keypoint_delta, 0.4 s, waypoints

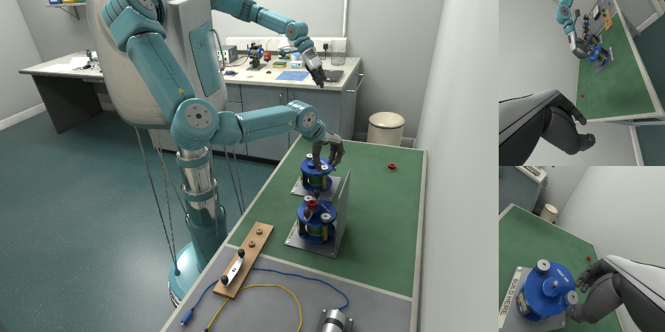R 184 547 842, 0 100 0, 87 0 48, 33, tips 15 20 125, 24 68 126, 6 68 125. L 238 447 1275, 33 94 8, -25 0 97, 11, tips 16 -28 124, 16 -65 125, 6 -43 74. Base. Camera 656, -5 53 84, 100 9 0

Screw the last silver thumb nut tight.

R497484499506500498492501503t500504500i500500500m500500500 L499499499501500500501500500t500500500i500501500m500500499 B500500500
